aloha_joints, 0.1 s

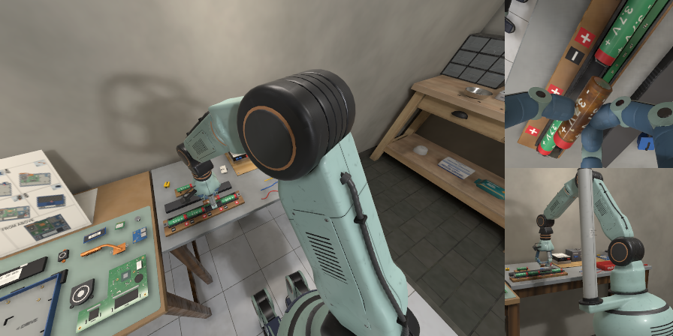R joints -22 23 100 -5 47 21, 440 184 59, 0 0 -100, 100 7 0, 9, tips 0 -21 131, 4 6 132, -6 7 132. Torso joints 197. Camera 50 178 625, 62 -27 -73, -40 -92 0
[-0.386, 0.394, 1.752, -0.094, 0.828, 0.375, 0.06, 0.000, -0.021, 0.131, 0.004, 0.006, 0.132, -0.006, 0.007, 0.132, 0.197]

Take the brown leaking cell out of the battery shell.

[-0.372, 0.395, 1.748, -0.090, 0.829, 0.359, 0.11, 0.000, 0.002, 0.115, -0.021, -0.012, 0.098, 0.019, -0.010, 0.100, 0.197]
